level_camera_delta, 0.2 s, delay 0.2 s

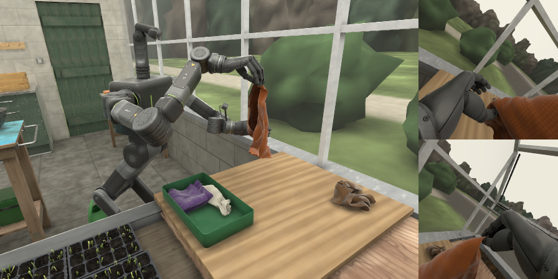R 171 129 874, 65 75 -16, 70 -66 -27, 0, tips 15 39 125, 22 51 126, 4 47 126, -12 47 122, -28 49 109. L 226 371 1024, 73 22 -64, -67 5 -74, 50, tips 15 -14 125, 21 -80 126, 4 -80 125, -13 -80 122, -27 -81 109. Base. Camera 1379, -1 36 93, 100 4 0

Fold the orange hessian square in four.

R499500501500500500500t501514496i499492497m500496498r500500500l500500500 L468507532492503499499t500500500i500500500m500500500r500500500l500500500
